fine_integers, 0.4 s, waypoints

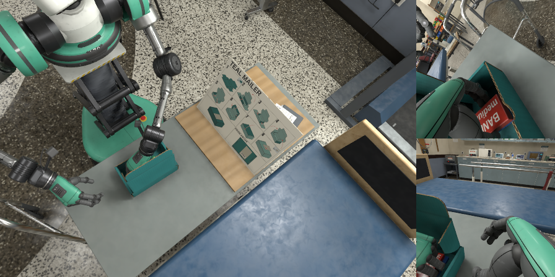R 513 -284 173, 16 57 -81, 99 -8 13, 49, tips 15 15 124, 24 79 126, 7 79 126, -10 40 66, -21 40 59. L 516 -117 34, 23 -1 -97, 4 100 0, 50, tips 15 -10 124, 24 -75 126, 7 -75 125, -10 -42 56, -22 -42 51. Base. Camera 837 -186 1141, -21 32 -92, 64 76 12
51314,-28388,17340,-19612,-18830,-7631,4877,1465,1505,12398,2377,7890,12562,655,7875,12550,-981,4002,6574,-2124,3952,5933,51635,-11711,3440,652,29054,-91,5009,1504,-983,12435,2386,-7475,12568,688,-7509,12529,-987,-4199,5626,-2187,-4170,5069,0,0,0

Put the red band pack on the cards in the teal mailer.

51239,-28310,17313,-19565,-18795,-7629,4937,1453,1498,12397,2380,7899,12482,659,7870,12554,-987,3998,6559,-2186,3962,5884,51623,-11774,3492,653,29051,-84,6451,1500,-762,12441,2386,-8823,12518,688,-8459,12526,-980,-3934,6258,-2147,-3962,5711,-19,-4,-2
